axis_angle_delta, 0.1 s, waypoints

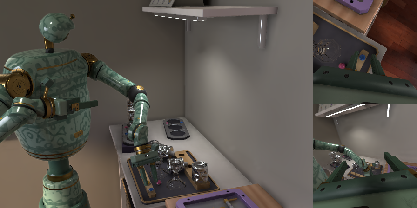R 393 -239 459, 39 92 -9, 92 -38 12, 110. L 531 -35 70, 38 -26 -89, -55 -83 1, 36. Base. Camera 1095 -1107 784, -42 86 -30, 90 43 -3

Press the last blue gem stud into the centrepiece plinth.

right position: -0.1 0.0 0.0; rotation: -0.24 -0.87 -0.42 0.2
left position: 0.1 0.3 -1.2; rotation: 0.17 0.41 -0.90 0.2
base: 0.0 0.0 0.0
